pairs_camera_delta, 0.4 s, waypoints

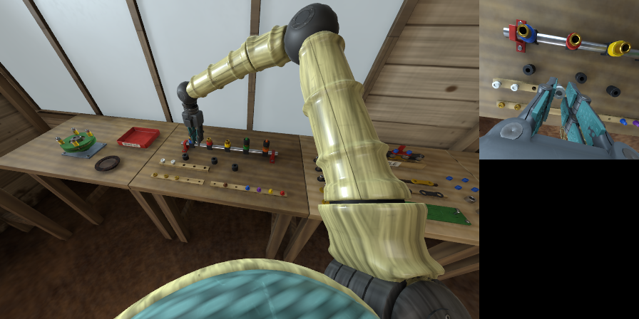R -214 -107 847, -1 73 69, 95 22 -22, 19. Head -22 43. Camera 666, 0 -73 -69

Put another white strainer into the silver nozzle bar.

position x=+129 y=-49 z=+44 rotation rx=-0.2 ry=-4.3 rz=-3.8 grip=-4
